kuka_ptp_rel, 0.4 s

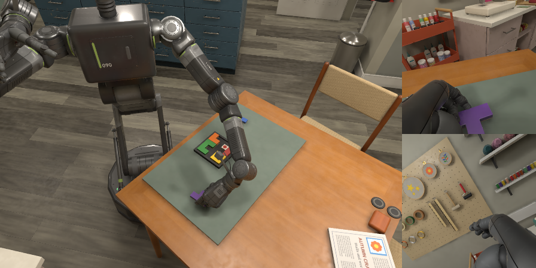R joints 87 35 -32 131 36 -105 120, 444 -134 1395, 71 64 -28, 70 -69 18, 96, tips 15 -12 123, 21 106 124, 4 106 125, -13 107 122, -28 104 102. L joints 47 34 -46 42 104 -73 -52, 502 257 765, -38 -35 -86, -68 73 0, 30, tips 15 -15 125, 15 -76 125, 6 -44 69, -10 -40 61, -20 -39 55. Torso joints 328. Base. Camera 1045 157 1751, -66 12 -74, 18 98 0

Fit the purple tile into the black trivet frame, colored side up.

L: PTP_REL {A1 -0.35, A2 0.41, A3 0.05, A4 1.00, A5 0.01, A6 0.17, A7 0.50}
L: GRIP(14.7)
L: SET_middle({middle_x 0.0, middle_y -0.1, middle_z -2.8})
L: SET_ring({ring_x 0.2, ring_y -0.8, ring_z -2.5})
L: SET_little({little_x -0.7, little_y -0.1, little_z -2.3})
